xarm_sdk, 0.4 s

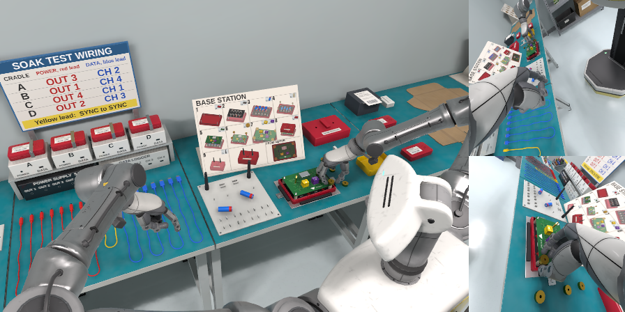R 526 -359 53, -1 -1 -100, 64 76 -2, 26, tips 15 30 134, 26 71 135, 7 72 135, -11 44 71. L 512 321 231, 0 14 -99, -6 99 14, 0, tips 27 -85 102, 31 -119 131, 6 -44 70, -11 -41 63. Base. Camera -112 455 998, 65 -40 -65, -54 -84 -1
right.set_servo_cartesian([525.8, -359.0, 53.1, -179.1, -0.2, 139.9])
right.set_gripper_position(209)
right.move_thumb(15.2, 29.7, 133.9)
right.move_index(25.7, 71.2, 135.0)
right.move_middle(6.8, 71.7, 135.0)
right.move_ring(-10.7, 43.6, 71.2)
left.set_servo_cartesian([512.0, 321.3, 230.8, 171.7, 0.6, -176.3])
left.set_gripper_position(0)
left.move_thumb(27.2, -85.3, 102.3)
left.move_index(31.2, -118.8, 130.9)
left.move_middle(5.6, -43.6, 70.3)
left.move_ring(-10.6, -41.1, 63.3)
base.move(0.0, 0.0, 0.0)

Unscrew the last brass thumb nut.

right.set_servo_cartesian([524.1, -356.3, 52.7, -180.0, -0.1, 121.7])
right.set_gripper_position(211)
right.move_thumb(15.6, 29.6, 134.0)
right.move_index(25.5, 71.1, 134.7)
right.move_middle(6.8, 71.4, 134.9)
right.move_ring(-10.7, 43.2, 70.6)
left.set_servo_cartesian([511.6, 320.9, 231.2, 171.8, 0.6, -176.3])
left.move_thumb(27.3, -85.5, 102.6)
left.move_index(31.2, -119.0, 130.9)
left.move_middle(6.3, -43.3, 69.6)
left.move_ring(-10.5, -40.2, 64.1)
base.move(0.2, 0.0, 0.0)
